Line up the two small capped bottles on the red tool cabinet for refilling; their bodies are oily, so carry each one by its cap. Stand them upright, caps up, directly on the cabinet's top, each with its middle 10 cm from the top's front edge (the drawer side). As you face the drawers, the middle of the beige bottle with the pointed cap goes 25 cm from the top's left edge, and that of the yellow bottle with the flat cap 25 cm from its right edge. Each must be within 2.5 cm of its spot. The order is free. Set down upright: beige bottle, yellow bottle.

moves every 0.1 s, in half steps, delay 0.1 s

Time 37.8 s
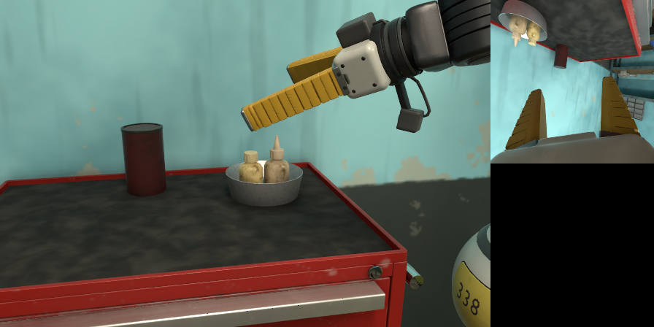C515 R508520400425535557452530418111e628431402

hold
R501502509493506501500
R500506520481514505500
R501510535466524509500
R502516546453536513500
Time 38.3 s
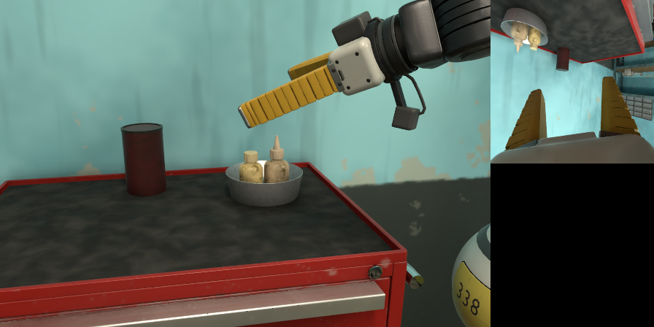C515 R508521403428538558446521419111e628431402

R503516551448544515500
R502516553445550518492
R503516549446552521500
R503516549446554521493
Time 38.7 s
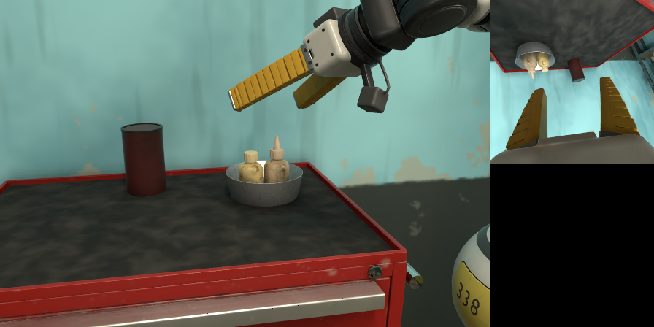C515 R509524415444556561419481444103e632432400

R501514544450554520500
R501514544449558522492
R502514542451558523500
R502512542454558522492
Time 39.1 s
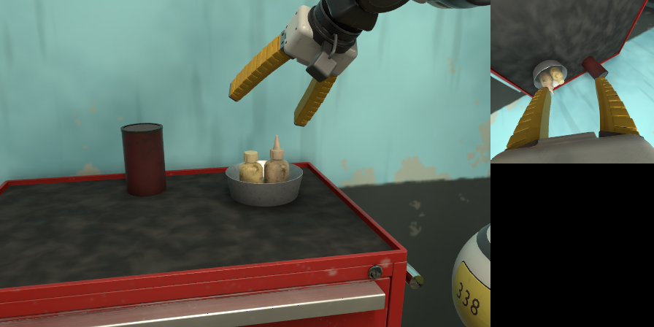C515 R509528424459571557411455491089e630431397

R502512542456560523500
R501514539458560523492
R501514539458562523500
R501512539458562522491
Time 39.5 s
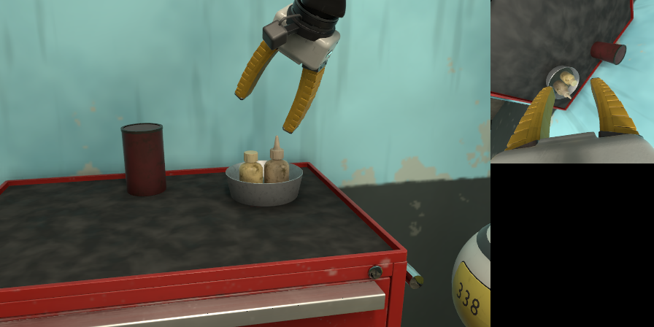C515 R509530432468581549424447538075e628431395

R500514541460564522500
R501514539463564521491
R501516539463564521500
R500516541463564521500
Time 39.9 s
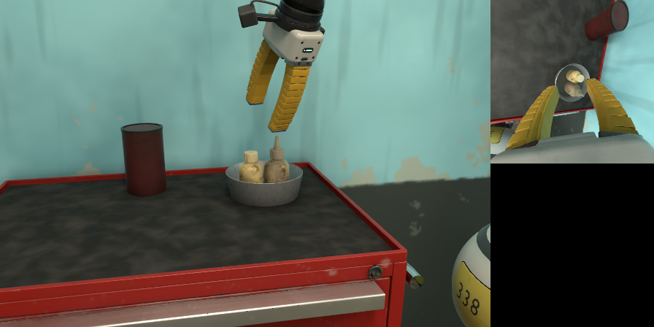C515 R509533440475590537461456581058e622430394

R497518542463566521500
R497520544464566519500
R497524544464564519500
R496526542466562518497
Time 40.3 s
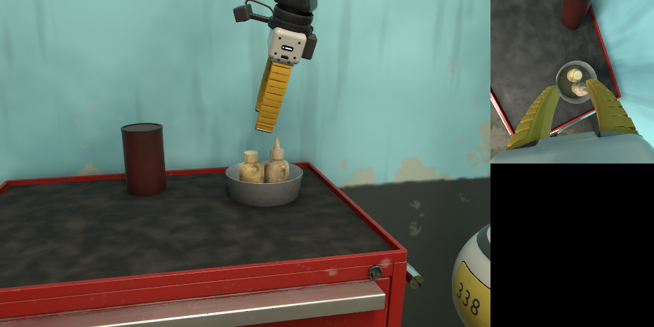C515 R508537449476594523509479597058e615430396

R497524533472550514497
R495524522479538509500
R495516511489522506497
hold
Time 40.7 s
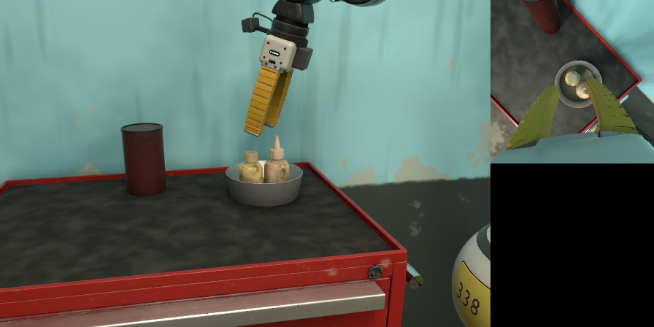C515 R507542455473595513542499591056e608430399

R502500501
hold
hold
hold
R498504499
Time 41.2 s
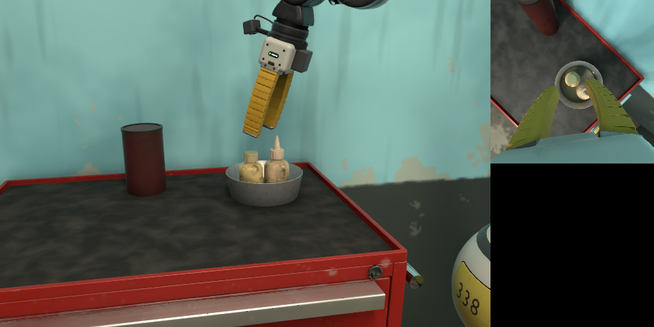C515 R507543456473595513544500590056e608431400

R493520501498500499500
R487540505
R484556508
R484558508
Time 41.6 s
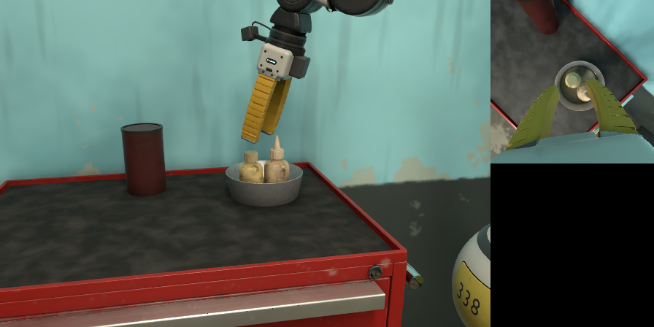C515 R506547456473595513544500590056e604431402

R487546505
R490532504501500498460
R495516502501500498460
R499506502500500500460
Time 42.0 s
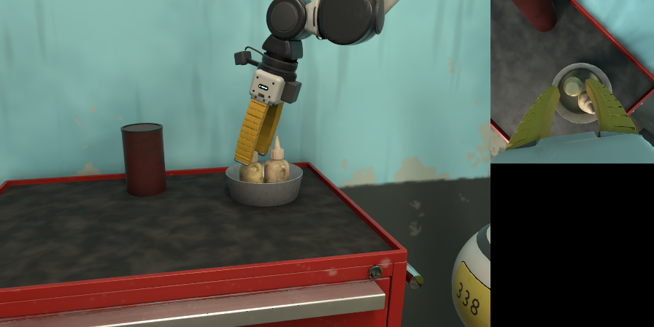C515 R502557457473595513544500590056e594433407

hold
hold
R500500500500500500460
R500500500500500500476
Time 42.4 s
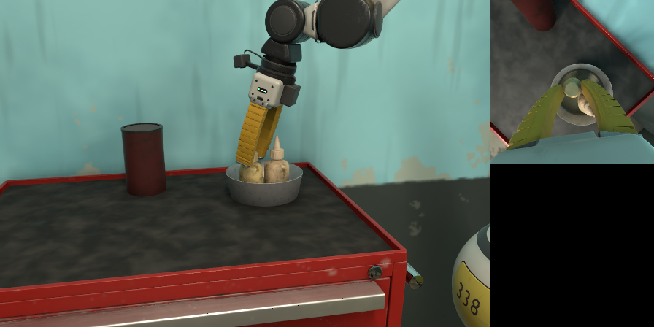C515 R503558457473595513544500590024e594433407

R500500500
hold
hold
hold
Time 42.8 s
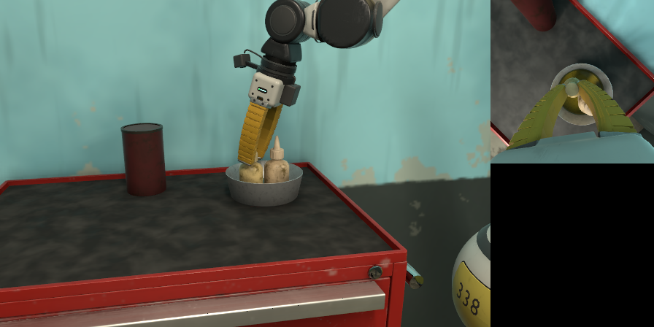C515 R503557457473595513544500590022e594433407

R500486500
R498472499
R499458497
R497450497
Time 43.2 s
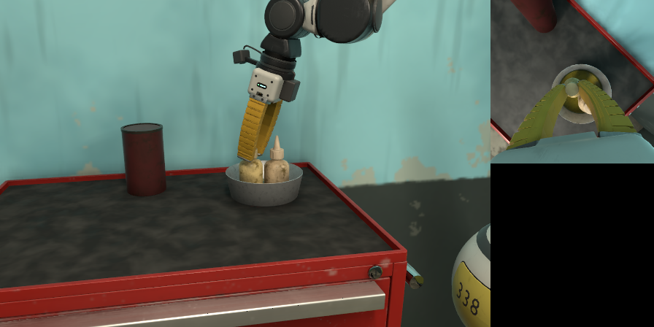C515 R502554457473596513544500590022e598432405

R495454491
R494462484
R491472479
R492480477
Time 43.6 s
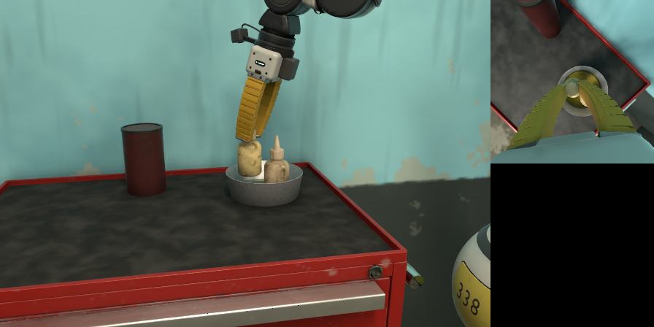C515 R502545456473596513544500590022e602431403

R495490485
hold
hold
hold
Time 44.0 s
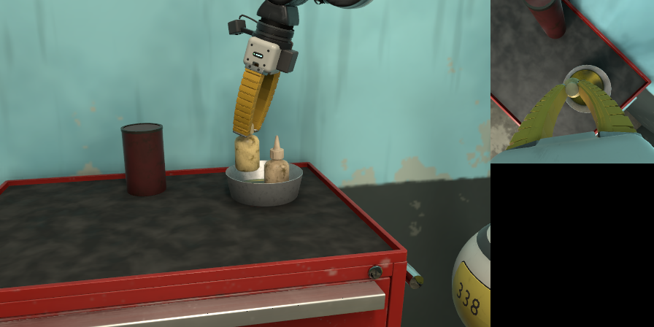C515 R501543452473595513544500590022e604431401

R497500481500496500500
R490500461500492500500
R483500437500488500500
R478502419498482499500
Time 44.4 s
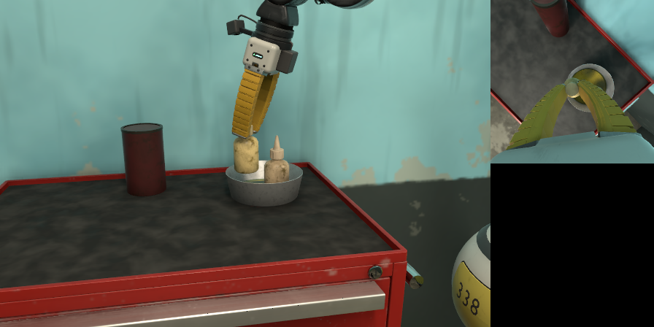C515 R499543447473595512540500592022e605431400

R476508407498478499500
R475514400498474499500
R475524400499474502500
R477532406497474501500
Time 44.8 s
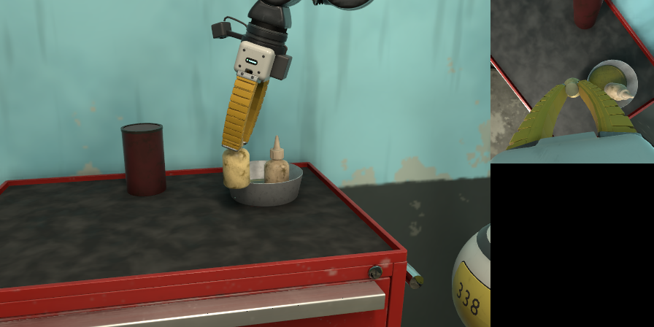C515 R495544430472596509528499596022e604431399

R479540415497478501500
R481546431498482499500
R488544456498488499500
R495536476
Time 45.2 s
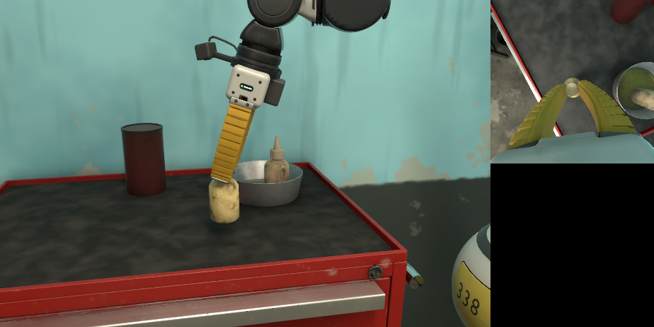C515 R491554411470595504511499599022e596432398

R499526491
R501516498500500500536
R500508500
hold
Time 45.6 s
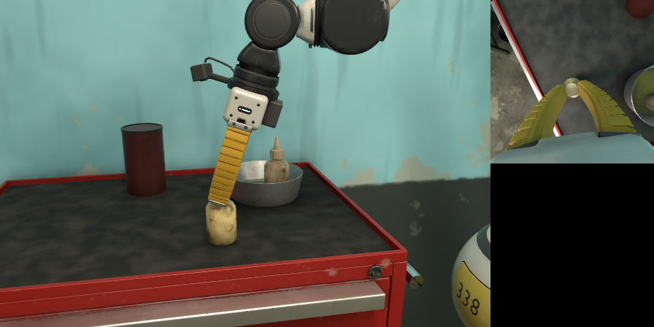C515 R490558410470595503510500600022e593433398

hold
hold
hold
hold
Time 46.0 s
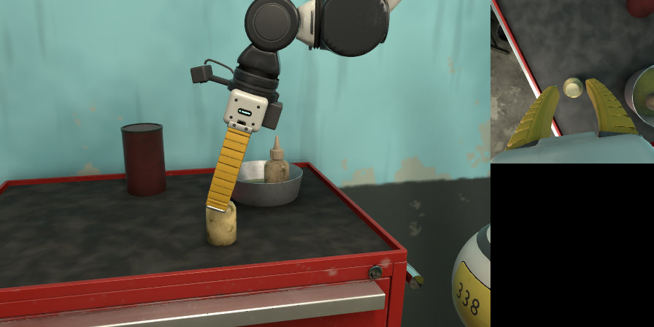C515 R490559410470595503510500600057e592433398

hold
hold
hold
hold
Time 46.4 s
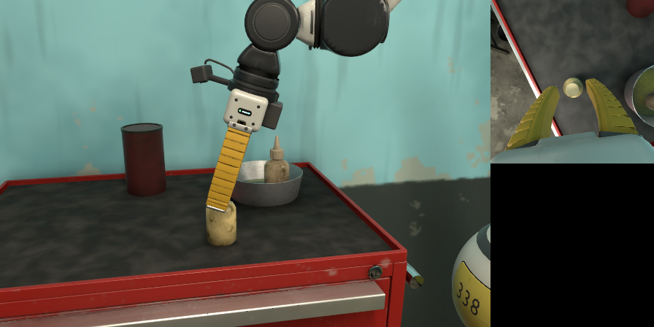C515 R490559410470595503510500600057e592433398

hold
hold
hold
hold
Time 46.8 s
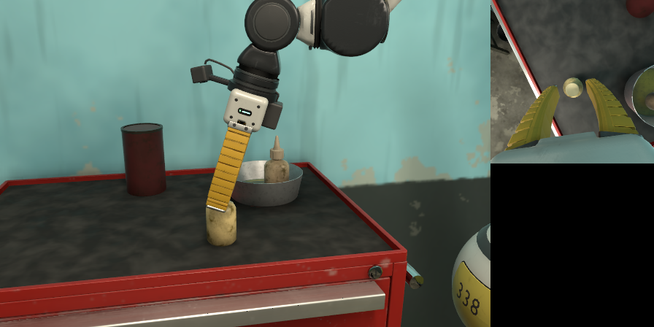C515 R490559410470595503510500600057e592433398

hold
hold
hold
hold
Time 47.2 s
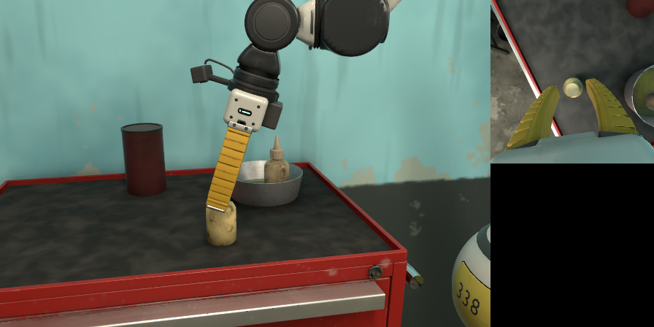C515 R490559410470595503510500600057e592433398

hold
R500498500
R504482500
R513464501
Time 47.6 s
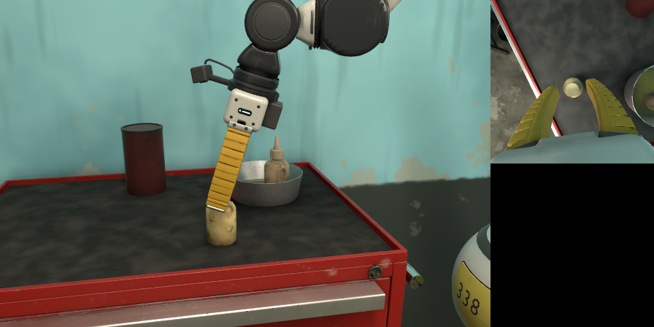C515 R490559410470595503510500600057e593433398

R525442508500504500500
R535432521500506500500
R545442549499514502500
R554462579499522502500
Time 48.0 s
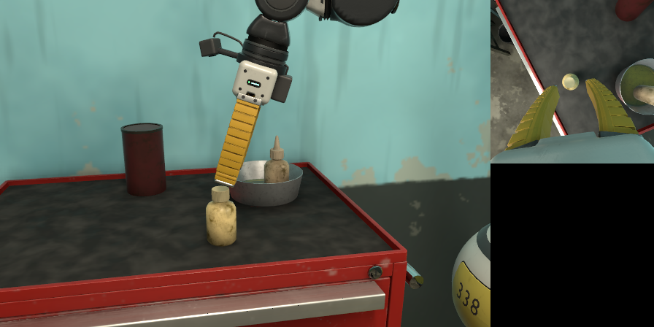C515 R495548412471596504512500599057e605431397

R558478600499530502500
R556488604502532501500
R557490606502532501500
R557490606502532501500
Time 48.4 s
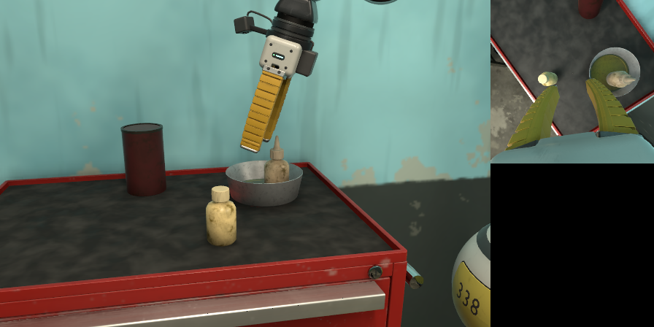C515 R506542430471595508530501595057e616430395

R555492601504530500500
R548498592504528500500
R535506571503520499500
R520514550503514499500
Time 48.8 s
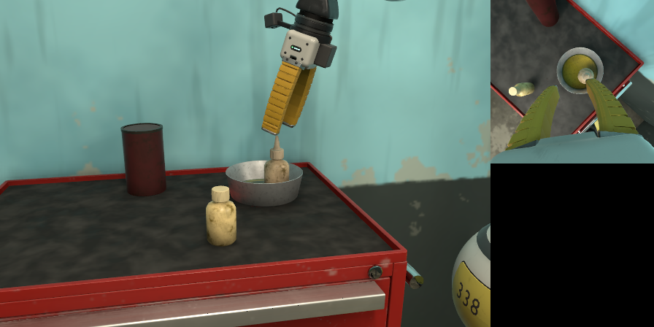C515 R516540450472595514549501587057e619430394

R509512525
hold
hold
hold
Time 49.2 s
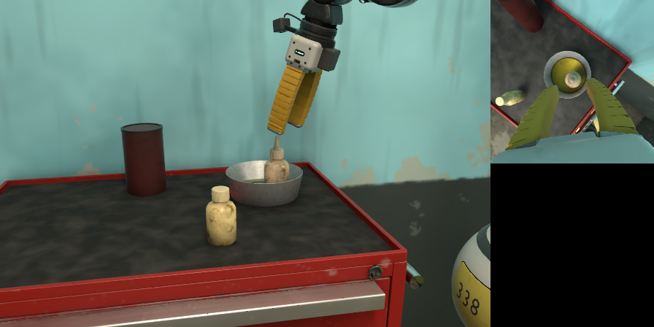C515 R519542457473595517554501584057e617430395

R494520504
R488540508
R483558510
R483558510
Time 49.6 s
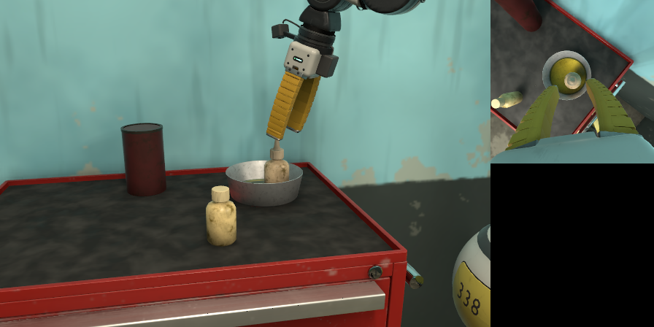C515 R517548458473595517554500584057e610430399

R488546508
R491530505
R497514501
hold
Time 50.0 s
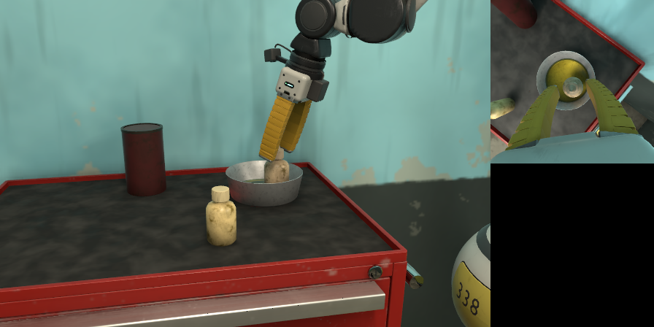C515 R515556460473595517554500584057e603431403

R500500500
R500500500501500498460
R499502502501500498460
R500502500500500500460
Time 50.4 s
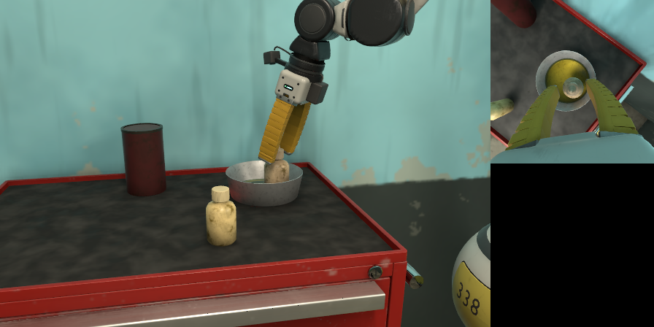C515 R515556460474595517554500584057e603431404

hold
R500500500
R498500499500500500460
R500500500500500500472
